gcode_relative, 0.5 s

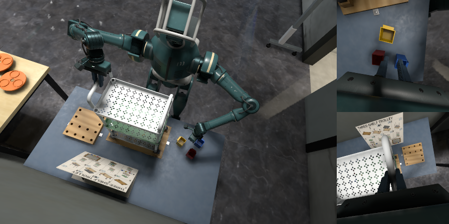R 407 -268 1245, 33 -1 -95, -2 -100 0, 16. L 360 295 791, 0 0 -100, -92 38 0, 26. Base. Camera 763 111 1949, -42 -3 -91, -30 95 10

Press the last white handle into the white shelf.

T1 G91 G1 X0.4 Y1.9 Z-12.4 A0.2 B-0.1 C0.4 S1.6
